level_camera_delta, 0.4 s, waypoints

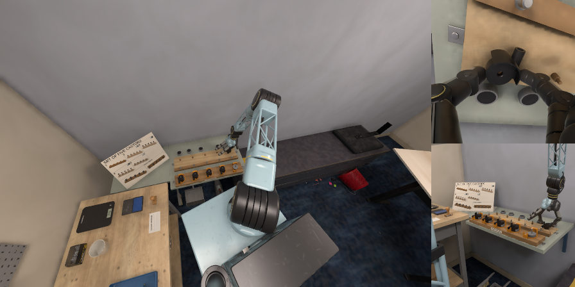R 127 1141 813, -16 99 5, -88 -12 -46, 48, tips 0 -37 176, 30 122 160, 0 34 178, -30 125 157. Base. Camera 2048, 0 79 61, 100 0 0

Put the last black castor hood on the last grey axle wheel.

R500457499500500500482t500515496i500494504m500479494r500492507 B500500500
